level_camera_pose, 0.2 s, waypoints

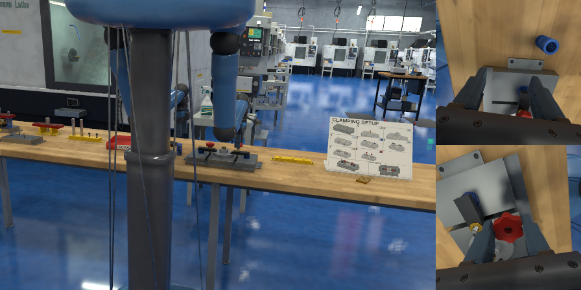R 131 473 1739, 0 100 0, -32 0 -95, 43. L -168 448 1817, 3 100 3, 29 -4 95, 64. Base. Camera 600, 1 27 96, 100 -5 0
R533618685500600500468500405043 L458612704503600503529496595064 B500500500

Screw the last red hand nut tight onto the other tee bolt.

R532618690500600500508500400033 L445612702503600506490494599064
